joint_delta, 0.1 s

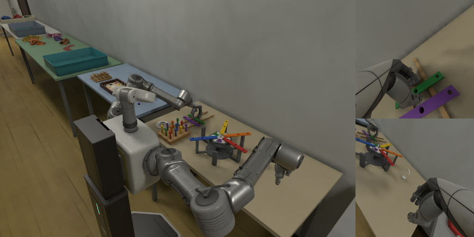R joints 83 130 -75 122 120 -56 -11, 416 -555 217, 1 0 -100, 94 34 1, 28, tips 15 29 134, 26 73 135, 7 73 135, -11 43 71. L joints 84 66 -94 110 53 -55 79, 711 241 30, 0 0 -100, -100 0 0, 28, tips 15 -29 134, 26 -73 135, 7 -73 135, -11 -44 72. Torso joints 563. Base. Camera -362 -841 952, 54 66 -52, 77 -64 -1

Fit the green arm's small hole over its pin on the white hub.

R500500500500500500500501t500500500r500500500 L494497500498492502504499t500500500i500500500m500500500r500500500 B500500500
